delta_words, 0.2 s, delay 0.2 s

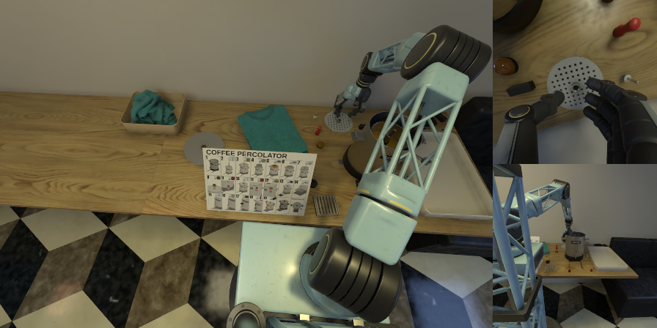R 518 840 809, -4 100 0, -92 -4 40, 37, tips 0 -31 176, 30 29 178, 0 29 178, -30 28 178. Base. Camera 925, 0 86 51, 100 0 0

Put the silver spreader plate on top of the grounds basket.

R left 1 down 24 away 6 tipaway 1 open 1t500500500i500500500m500500500r500500500 B500500500
